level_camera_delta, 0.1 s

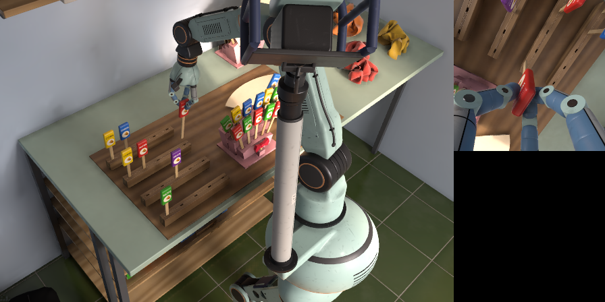R -80 987 1138, -8 99 -7, -68 0 73, 5, tips 0 -20 146, 6 3 146, -5 3 146. Base. Camera 1242, 4 73 69, 100 -6 0

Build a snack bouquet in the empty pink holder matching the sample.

R544485527497500502501t500514493i482490487m519488487
